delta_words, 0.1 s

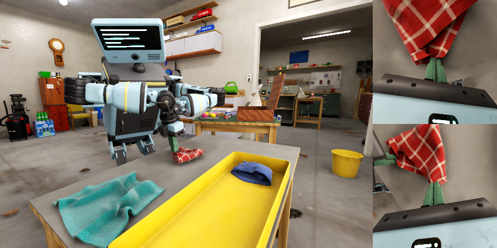R -56 234 711, 11 98 17, 69 5 -72, 1. L -68 288 863, 2 100 1, -95 2 -33, 2. Base. Camera 302, 0 18 98, 100 2 0

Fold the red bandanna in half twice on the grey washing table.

R right 0 open 1 L right 1 down 3 away 1 close 2 B500500500
